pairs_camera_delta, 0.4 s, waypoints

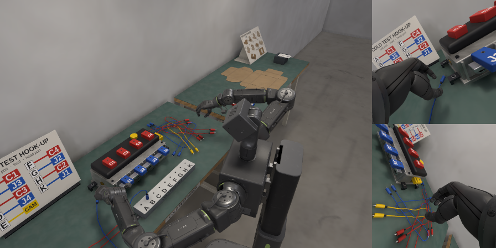R 95 -51 1631, -24 64 73, -96 -26 -9, 25, tips 12 20 104, 18 58 106, 3 58 106, -10 59 102, -23 60 92. L -369 338 1300, -8 59 80, 82 49 -28, 15, tips 12 -20 104, 13 -59 105, 5 -36 62, -8 -34 55, -18 -33 50. Base. Camera 1137, 1 -82 -58

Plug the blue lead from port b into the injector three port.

R: position x=+0 y=+0 z=+0 rotation rx=-0.1 ry=+0.0 rz=+0.0 grip=-1 thumb thumb_x=+0 thumb_y=+0 thumb_z=+1 index index_x=+0 index_y=+0 index_z=+0 middle middle_x=+0 middle_y=+0 middle_z=+0 ring ring_x=+0 ring_y=-1 ring_z=+0 little little_x=+0 little_y=+0 little_z=+0 | L: position x=-53 y=+15 z=+24 rotation rx=+10.7 ry=-13.5 rz=-23.3 thumb thumb_x=+0 thumb_y=+0 thumb_z=+0 index index_x=+0 index_y=+1 index_z=+0 middle middle_x=+0 middle_y=+0 middle_z=+0 ring ring_x=+0 ring_y=+0 ring_z=+0 little little_x=+0 little_y=+0 little_z=+0 | base forward=+0 left=+0 turn_left=+0.0
